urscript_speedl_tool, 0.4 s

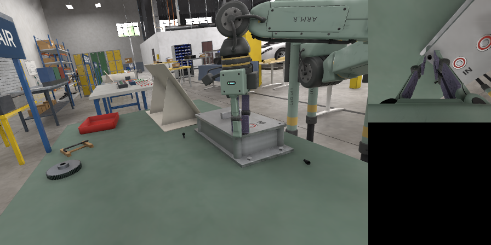R 115 186 483, 0 100 0, 49 0 87, 19. Base. Camera 1139, -4 30 95, 99 12 0

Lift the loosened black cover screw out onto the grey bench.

speedl(in_tool([0.004, -0.013, 0.001, 0.02, 0.00, 2.26]), a=5)
rq_move(216)
set_base([0.000, 0.000, 0.000])
